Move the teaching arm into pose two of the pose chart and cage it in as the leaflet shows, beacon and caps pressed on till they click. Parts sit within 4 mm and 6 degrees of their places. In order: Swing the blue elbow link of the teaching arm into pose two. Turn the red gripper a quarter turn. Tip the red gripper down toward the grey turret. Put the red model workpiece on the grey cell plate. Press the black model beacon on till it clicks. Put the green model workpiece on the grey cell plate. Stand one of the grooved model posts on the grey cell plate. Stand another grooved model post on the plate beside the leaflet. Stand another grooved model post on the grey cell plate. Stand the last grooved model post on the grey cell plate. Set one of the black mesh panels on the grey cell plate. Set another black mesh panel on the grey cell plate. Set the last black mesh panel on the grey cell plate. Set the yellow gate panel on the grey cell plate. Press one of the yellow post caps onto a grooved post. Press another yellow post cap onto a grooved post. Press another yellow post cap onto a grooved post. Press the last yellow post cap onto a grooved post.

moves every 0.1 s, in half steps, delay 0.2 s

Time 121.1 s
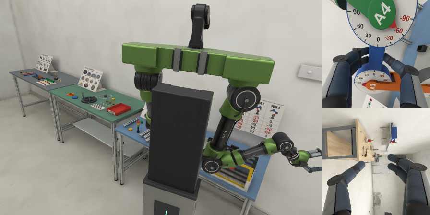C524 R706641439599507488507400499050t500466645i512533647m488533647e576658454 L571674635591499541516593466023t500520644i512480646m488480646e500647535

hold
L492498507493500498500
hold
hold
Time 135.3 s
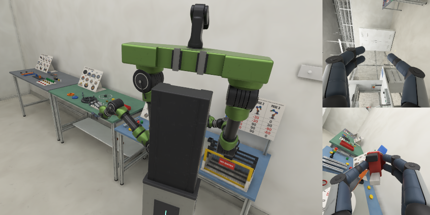C524 R588665603444484581565430531031t500474644i512522647m488522645e604655482 L395641549416507553506600496050t500534646i512467646m488468646e506658479

R547512429502496495500t500497501m500505501
R557514413507490489500t500496501i500505500m500506501
R549512428513480476500t500488501i500512500m500513501
R532508457520468466500t500483501i500518500m500519501
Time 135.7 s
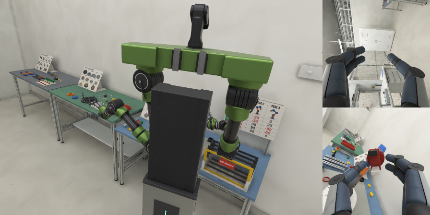C524 R594667595442484580562429531042t500469645i512529647m488528646e604656476 L395641549416507553506600496050t500534646i512467646m488468646e506658479

R516502490523460456500t500485500
R508498512524454454500
R506494523524452452500
R506490530524452452500
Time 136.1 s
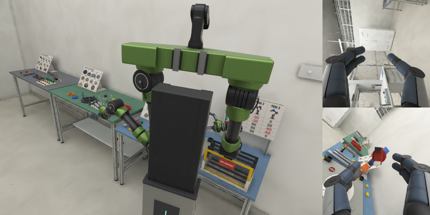C524 R598668590425490566540414532076t500453646i512546647m488546647e609654482 L395641549416507553506600496050t500534646i512467646m488468646e506658479

R507484533521450450500
R510482535521450450500
R511478538519448451500
R513476538518448454500
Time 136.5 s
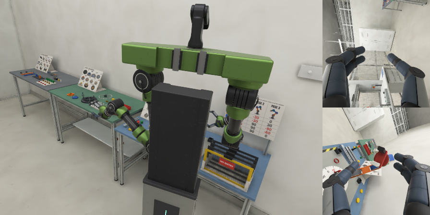C524 R598667595410505543507404527078t500452646i512547647m488547647e615646497 L395641549416507553506600496050t500534646i512467646m488468646e506658479

R513472538516446454500
R512468536516446454500
R511466532513446453500
R506464530513444453500
